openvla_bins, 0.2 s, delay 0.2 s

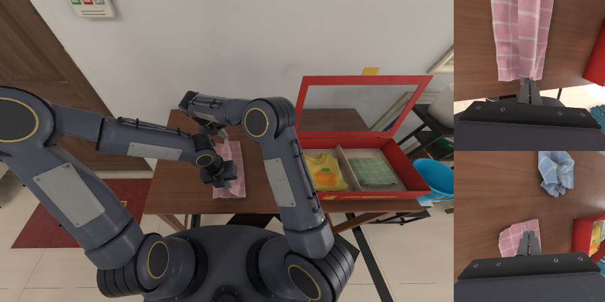R -10 -68 752, 50 41 76, 86 -30 -41, 2. L 5 122 614, 32 55 77, 95 -20 -26, 2. Base. Head 0 54. Camera 650, 0 -58 -81

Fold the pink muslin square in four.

123 134 135 128 132 125 4 123 133 134 127 131 126 0 128 128 128 128 128
